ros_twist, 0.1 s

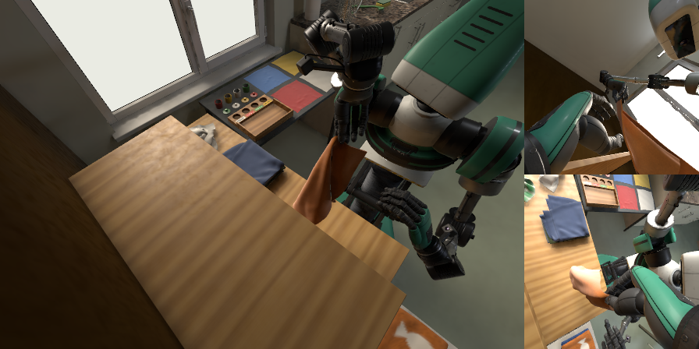R 410 -115 527, 35 34 -88, -76 -46 -47, 0, tips 16 47 123, 23 54 127, 4 48 125, -12 47 121, -28 49 109. L 406 40 396, -3 -100 -5, 5 5 -100, 38, tips 15 -20 124, 21 -73 125, 4 -73 125, -12 -73 122, -28 -76 109. Base. Camera 824 19 949, -41 -41 -81, -65 76 -6

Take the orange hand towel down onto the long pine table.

right_twist: {linear: {x: 0.000, y: 0.000, z: 0.000}, angular: {x: 0.00, y: 0.00, z: 0.00}}
right_gripper: {position: 0.000}
right_thumb: {thumb_x: 0.000, thumb_y: 0.000, thumb_z: 0.000}
right_index: {index_x: 0.000, index_y: 0.000, index_z: 0.000}
right_middle: {middle_x: 0.000, middle_y: 0.000, middle_z: 0.000}
right_ring: {ring_x: 0.000, ring_y: 0.000, ring_z: 0.000}
right_little: {little_x: 0.000, little_y: 0.000, little_z: 0.000}
left_twist: {linear: {x: -0.014, y: -0.003, z: 0.034}, angular: {x: 0.11, y: -0.63, z: 0.17}}
left_gripper: {position: 0.038}
left_thumb: {thumb_x: 0.000, thumb_y: 0.000, thumb_z: 0.000}
left_index: {index_x: 0.000, index_y: 0.000, index_z: 0.000}
left_middle: {middle_x: 0.000, middle_y: 0.000, middle_z: 0.000}
left_ring: {ring_x: 0.000, ring_y: 0.000, ring_z: 0.000}
left_little: {little_x: 0.000, little_y: 0.000, little_z: 0.000}
cmd_vel: {linear: {x: 0.000, y: 0.000}, angular: {z: 0.00}}
